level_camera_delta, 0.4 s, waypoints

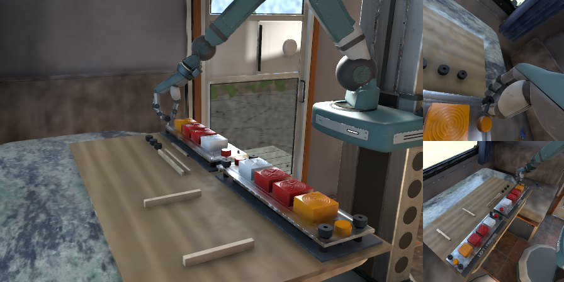R -138 289 1196, 0 100 0, -99 0 10, 14, tips 15 32 125, 24 60 126, 6 60 125. Base. Camera 681, 0 30 95, 100 0 0

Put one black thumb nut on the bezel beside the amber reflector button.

R501502500500500500487t501508498i499495498m500498499 B500500500
